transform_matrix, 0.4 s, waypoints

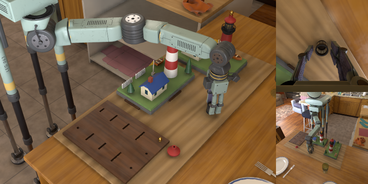R 856 293 49, 0 1 -100, 79 -61 0, 52. Base. Camera 1274 -616 996, -49 55 -68, 75 66 0
matrix: 0.607 0.795 0.000 0.856 0.795 -0.607 0.006 0.293 0.005 -0.003 -1.000 0.049; gripper: 0.052
base: 0.000 0.000 0.000

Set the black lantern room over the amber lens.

matrix: 0.607 0.795 0.001 0.856 0.795 -0.607 0.006 0.293 0.005 -0.003 -1.000 0.045; gripper: 0.029
